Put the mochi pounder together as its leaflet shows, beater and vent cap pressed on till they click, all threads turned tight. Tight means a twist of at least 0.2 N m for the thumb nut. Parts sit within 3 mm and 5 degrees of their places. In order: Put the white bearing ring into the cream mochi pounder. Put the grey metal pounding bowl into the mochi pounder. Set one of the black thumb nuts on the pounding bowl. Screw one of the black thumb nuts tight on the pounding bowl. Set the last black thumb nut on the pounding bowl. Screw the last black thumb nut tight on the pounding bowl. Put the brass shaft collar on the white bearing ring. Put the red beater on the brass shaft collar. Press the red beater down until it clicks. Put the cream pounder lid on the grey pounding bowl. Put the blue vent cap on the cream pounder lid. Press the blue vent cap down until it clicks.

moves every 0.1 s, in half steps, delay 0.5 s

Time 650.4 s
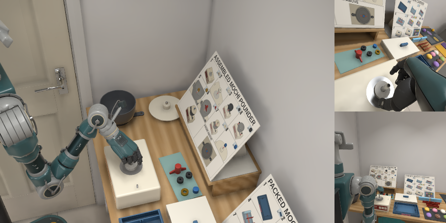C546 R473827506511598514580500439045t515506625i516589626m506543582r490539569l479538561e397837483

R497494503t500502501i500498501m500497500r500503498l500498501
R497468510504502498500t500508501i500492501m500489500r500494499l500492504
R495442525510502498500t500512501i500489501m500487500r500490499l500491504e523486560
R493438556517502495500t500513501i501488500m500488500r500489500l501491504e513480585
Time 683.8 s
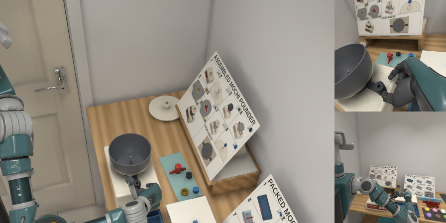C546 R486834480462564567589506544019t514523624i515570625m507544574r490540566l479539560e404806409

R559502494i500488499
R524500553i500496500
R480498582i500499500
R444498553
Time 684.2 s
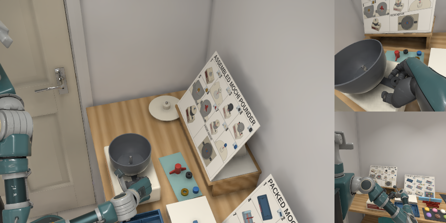C546 R476833482463564567589506545020t515524624i516574626m507544574r490540566l479539560e397806408

R435500507t505508500i500501500e443498487
R471500448e456490485
R513502420t500501500e492490491
R553502448e536496501
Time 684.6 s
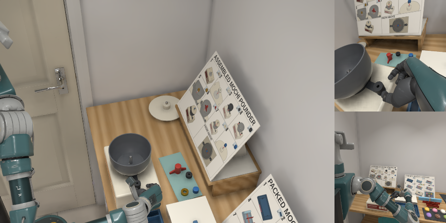C546 R486834477462564567589506544018t515524624i515570625m507544574r490540566l479539560e404805409

R558500496i499488499e558496509
R525498554i500496499e541502510
R480498582i500499500e506506508
R443498551i500501500e467506496
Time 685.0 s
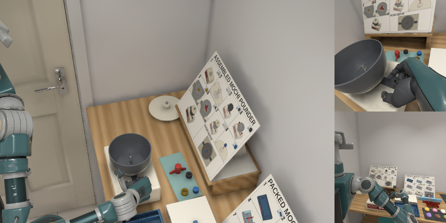C546 R476833482463564567589506545020t515523625i516574626m507544574r490540566l479539560e397805407

R435500507t506509500
R471500448t502504500
R515502422t501501500
R550502448t500499500
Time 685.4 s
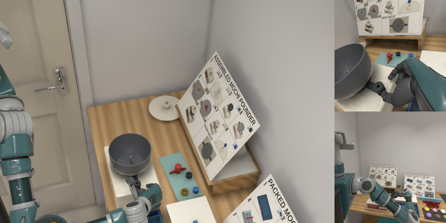C546 R486834479462564567589506545018t514523624i515569625m507544574r490540566l479539560e405804408

R558502496i499489499
R525498554
R481498580i500499500
R443498551e468502495
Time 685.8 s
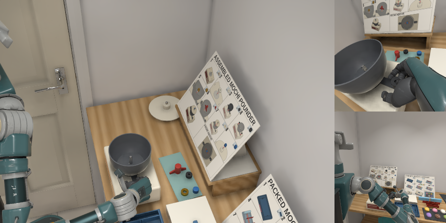C546 R476833482463564567589505545020t515524625i516574626m507544575r490540566l479539560e397805407

R435500507t505509500e443498487
R471500448e456494487
R515502419t500501500e491494492
R552502447e534496502
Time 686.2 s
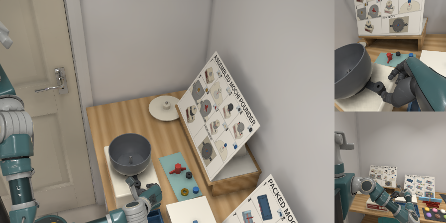C546 R486834479462564567589506545019t514523625i515570626m507544574r490540566l479539560e405804408

R559502494i499488498e556496510
R525498554i500496499e542502511
R480498582i500499500e509506508
R443498551i500501501e467506496
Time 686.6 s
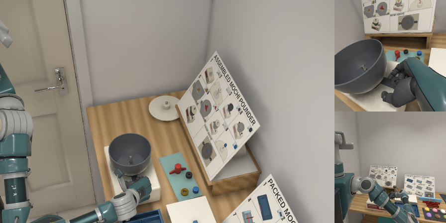C546 R476833482463564567589505545020t515524625i516573626m507544575r490540566l479539560e397804406

R435500507t506509499i500501500e442502489
R471500448t502504499
R515502419t501501500
R552502447t500499500
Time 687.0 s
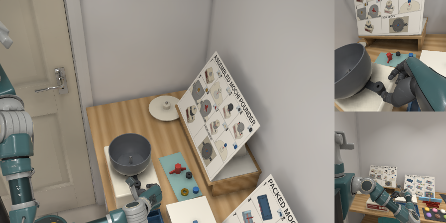C546 R486834479462564567589506545018t514523625i515569625m507544574r490540566l479539560e405803408

R559502494i499488499
R525498554i500496500
R480498582i500499500
R443498551
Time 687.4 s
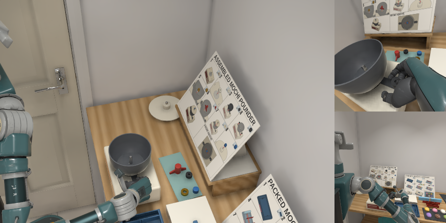C546 R476833482463564567589506545019t515524624i515573626m507544575r490540566l479539560e397804406

R437500505t505509500i500501500e443498487
R471500448t502504500e457492486
R513502420t500501500e491492492
R552502447e534496502
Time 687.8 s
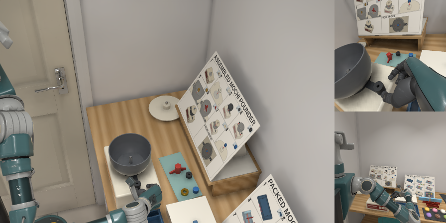C546 R486834477462564567589506544018t515523624i515570625m507544574r490540566l479539560e405803407

R559502494i499488499e556496510
R525498554e542502511
R480498582i500499500e511504506
R443498551
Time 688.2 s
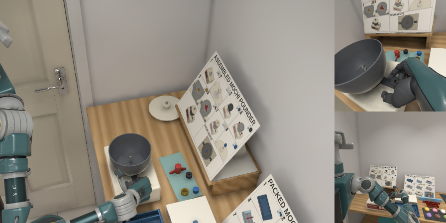C546 R476833482463564567589506545020t515524624i516574626m507544575r490540566l479539560e397803406

R437500511t506508500
R479500475
R521502465t501501500
R530502476
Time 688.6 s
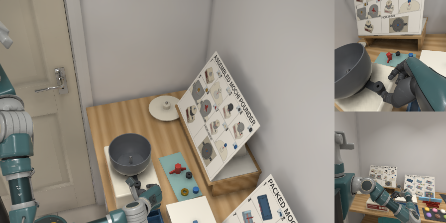C546 R486834479462564567589506545018t514523624i515570625m507544574r490540566l479539560e405803407

R515500491
hold
hold
R490498474
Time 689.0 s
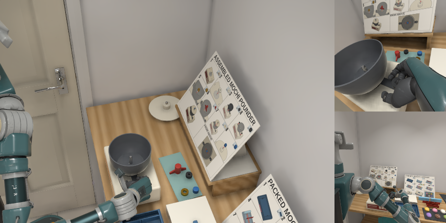C546 R477834484463564567589505544018t515523624i515570626m506544574r490540566l479539560e399803406

R492498452
R517500473
R541500513
R524500559
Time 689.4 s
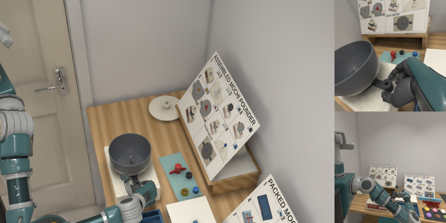C546 R481834481463564567589506544018t516524624i515570626m507544575r490540566l479539560e401803406

R483500581e512502505
R444498552
R435500507t504509500
R471500448
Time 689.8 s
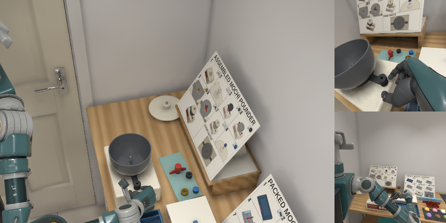C546 R480834475463564567590506544019t516524624i515571626m507544575r490540566l479539560e400802406

R513502421t500501500
R550504448
R558502496i500489499
R525498554i500496499
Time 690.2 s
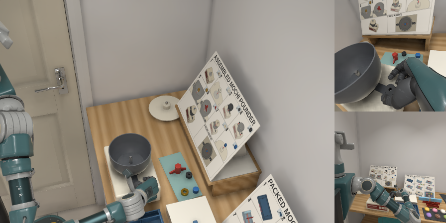C546 R481834486462564567589506545022t514520625i515570626m507544574r490540566l479539560e403802406

R480498582i500499500e510500503
R443498551t501500500i500501500
R435500507t506508500
R471500448
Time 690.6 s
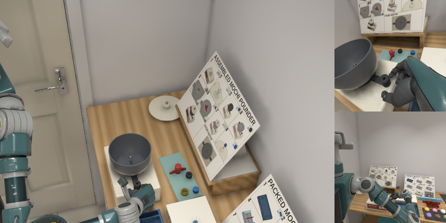C546 R481834476463564567589506544019t515524625i515573626m507544575r490540566l479539560e400802406

R513502420t500501500
R550504448
R558502496i499488499
R525498554i500496500
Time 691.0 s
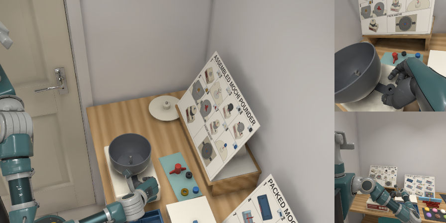C546 R481834486462564567589506545021t514520625i515570625m507544574r490540566l479539560e403802406

R481498580i500499500e513500503
R443498551i500501500e471498492
R435500507t506509500e443500487
R471500448e452498489
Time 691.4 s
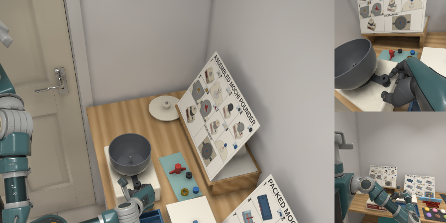C546 R481834476463564567589506544020t515523625i515573626m507544575r490540566l479539560e400802405

R513502420t501501500e488498495
R552504447e533498504
R558502496t499499500i499488499e556498510
R525498554i500496499e542500511
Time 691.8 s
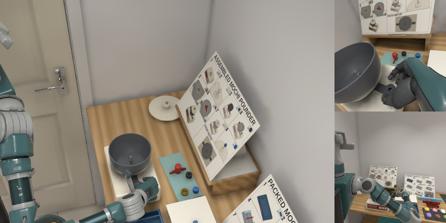C546 R482834485462564567589506545024t512517625i515570626m507544574r490540566l479539560e403801406

R480498582i500499500e511502506
R443498551i500501500e471502494
R437500505t506509499
R471500448t502504499
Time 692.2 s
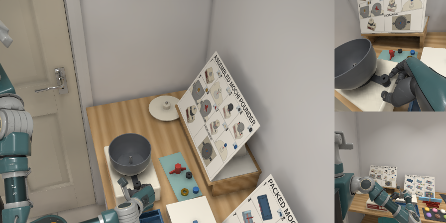C546 R481834476463564567589506544020t516524625i515573626m507544575r490540566l479539560e400801405

R513502420t501501500
R552504447t500499500
R559502494i500488498
R525500554i500496499
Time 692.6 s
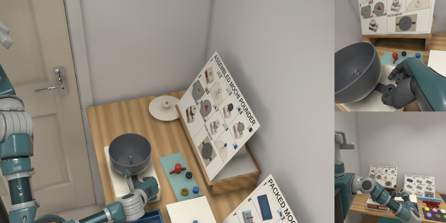C546 R480834486462564567589506545022t513520625i515570625m507544574r490540566l479539560e404801405

R480498582i500499500e513500503
R443498551e472496490
R437498505t505509500i500501500
R471500448
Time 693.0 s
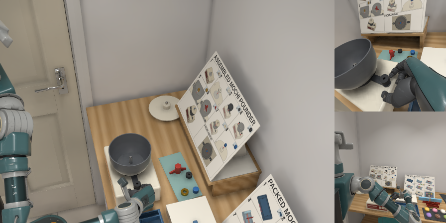C546 R481835476463564567589506544020t515524624i515573626m507544575r490540566l479539560e400801405

R513502420t500501500
R550502448i499496500
R559502494i499488499
R525500554i500496500
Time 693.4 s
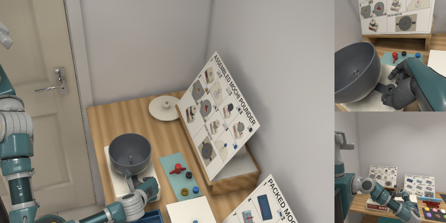C546 R481834486462564567589506545022t514520624i515570625m507544574r490540566l479539560e404800405

R480498582i500499500e513500503
R443498551i500501500e471498492
R435498507t506508500e443500487
R471500448e452500489
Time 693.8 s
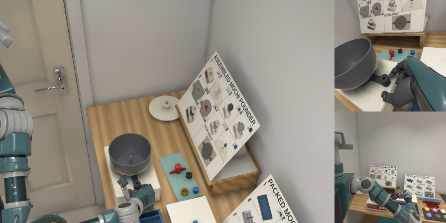C546 R481835476463564567589506544020t515524624i515573625m507544575r490540566l479539560e400800404

R513504420e485498496
R552504447e532498505
R562502491i499488499e555498512
R528498551e544500510
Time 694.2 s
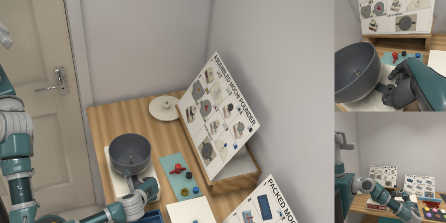C546 R481834486462564567589506545021t513520624i515570625m507544574r490540566l479539560e404800405

R481498580i500499500e512502505
R443496551e469502493
R431500516t510506501e445502489
R474500481
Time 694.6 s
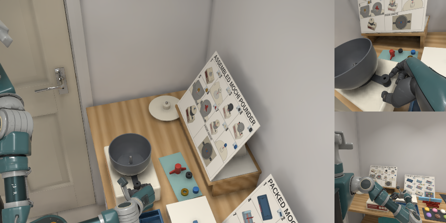C546 R481835476462564567589506545020t515524624i515574626m507544575r490540566l479539560e401799404

R519502467t501501500
R532504474t499500500
hold
hold
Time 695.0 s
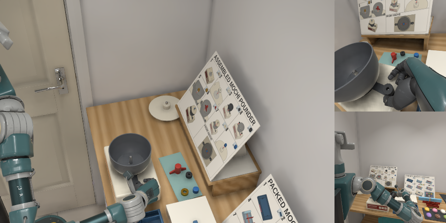C546 R481834485462564567589506545022t512520624i515570625m507544574r490540566l479539560e404799404

hold
hold
hold
R500500500
